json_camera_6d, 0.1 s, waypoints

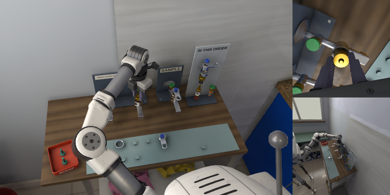R -34 -7 1059, -2 64 76, 75 51 -41, 27. Base. Camera 924, 3 -64 -76
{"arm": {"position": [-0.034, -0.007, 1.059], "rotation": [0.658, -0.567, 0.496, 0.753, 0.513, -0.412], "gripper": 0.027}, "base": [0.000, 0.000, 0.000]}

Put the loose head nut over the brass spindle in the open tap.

{"arm": {"position": [-0.034, -0.003, 1.065], "rotation": [0.741, -0.502, 0.445, 0.671, 0.576, -0.468], "gripper": 0.000}, "base": [-0.001, 0.000, 0.000]}
